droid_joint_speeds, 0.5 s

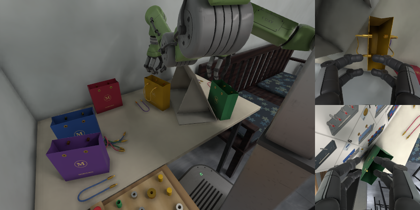R joints -19 -67 52 126 127 139 -125, 214 -153 207, 2 2 -100, 0 -100 -2, 30, tips 19 -23 146, 18 23 147, -18 23 147, -18 -23 146. L joints -29 -1 51 56 129 136 68, 476 -20 174, -1 1 -100, -1 100 1, 17, tips 18 17 130, 18 -17 131, -18 -17 131, -18 16 131. Torso joints 819. Base. Camera -81 477 509, 60 -54 -59, -67 -74 -2

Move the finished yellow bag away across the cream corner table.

[0.02, 0.00, -0.02, -0.02, 0.01, -0.01, -0.02, 0.76, 0.000, 0.000, 0.000, 0.000, 0.000, 0.000, 0.000, 0.000, 0.000, 0.000, 0.000, 0.000, 0.00, 0.01, 0.00, -0.01, 0.00, 0.00, 0.00, 0.86, 0.000, 0.000, 0.000, 0.000, 0.000, 0.000, 0.000, 0.000, 0.000, 0.000, 0.000, 0.000, 0.000, 0.000, 0.000, 0.000]
